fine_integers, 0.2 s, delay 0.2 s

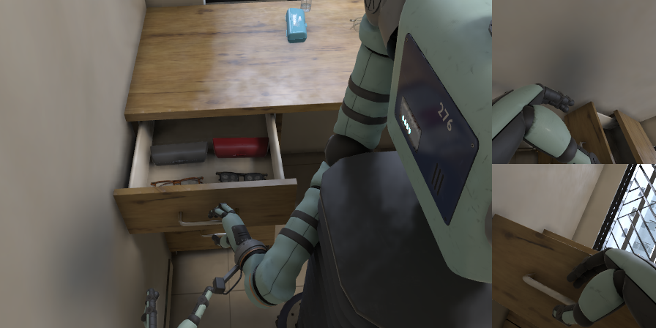R 376 -162 72, 51 -52 -69, 1 -80 61, 35, tips 12 16 104, 18 63 106, 4 64 105. L 421 52 217, -17 -98 2, -93 17 34, 81, tips 13 10 103, 18 -89 104, 3 -89 105. Camera 326 322 802, -3 -67 -74, -100 6 -2
37571,-16196,7200,24202,2386,6509,3472,1225,1607,10439,1798,6327,10558,386,6351,10548,42087,5183,21662,12332,-10424,8262,8060,1269,1025,10334,1784,-8897,10429,340,-8945,10526

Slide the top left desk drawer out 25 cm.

36445,-14102,12753,25741,3517,6235,3512,1229,1547,10439,1788,6390,10529,390,6382,10528,42085,5159,21645,12342,-10426,8258,8060,1268,1025,10334,1784,-8896,10429,340,-8945,10527
